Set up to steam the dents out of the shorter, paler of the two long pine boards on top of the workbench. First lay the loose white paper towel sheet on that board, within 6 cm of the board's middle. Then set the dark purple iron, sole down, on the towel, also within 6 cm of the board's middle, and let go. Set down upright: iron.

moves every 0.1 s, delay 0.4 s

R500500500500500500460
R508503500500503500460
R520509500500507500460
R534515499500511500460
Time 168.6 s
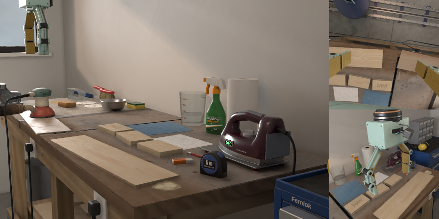C509 R385509622500600500449500586176e367368519

R543518498500514500460
R548519498500516500460
R550520499500516499460
R549521499500516499460
R549520498500516498460
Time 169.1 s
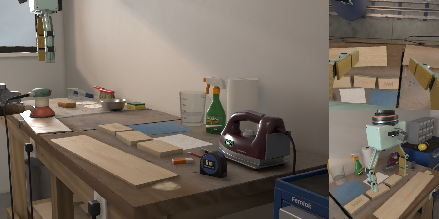C509 R396513622500600500460500592136e370370522

R550520499501516498460
R549520499501516498460
R549520498500516498473
R549520499500515498500
R550520499500516498500
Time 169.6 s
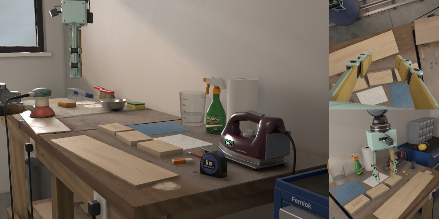C509 R423524621498600499490500599064e384376529

R549521498500516498500
R549521499501516498500
R549520499501516497500
R550520499500516497500
R549520499500515498500
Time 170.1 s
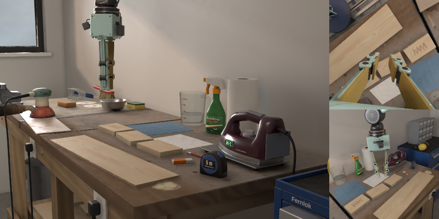C509 R450535621498600499520501598030e401384536

R549523499501515498500
R548524499501516498500
R546526499500516498500
R544531500500516498500
R539535499501516497500
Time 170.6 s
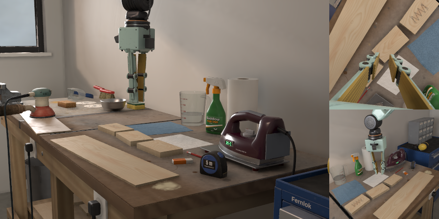C509 R477547620498600499548502587030e418395541

R535539500501516497500
R527539500501514498500
R519537501501511498500
R510529500501507498500
R505519500
